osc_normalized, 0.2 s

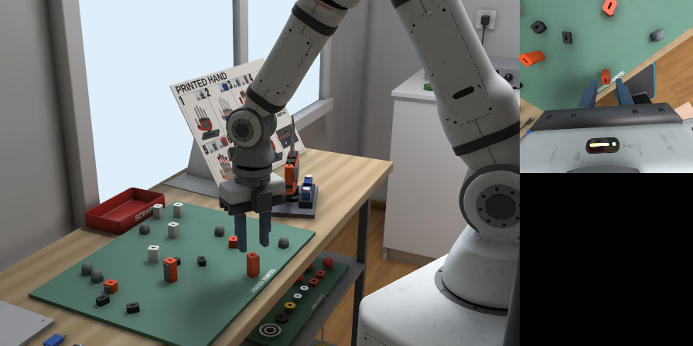R 424 183 77, -1 0 -100, -20 -98 0, 35. Base. Camera -359 812 600, 72 -59 -36, -64 -77 0

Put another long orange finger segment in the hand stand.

[-0.005, 0.005, -0.083, -0.001, 0.000, 0.042, 0.37, 0.000, 0.000, 0.000]
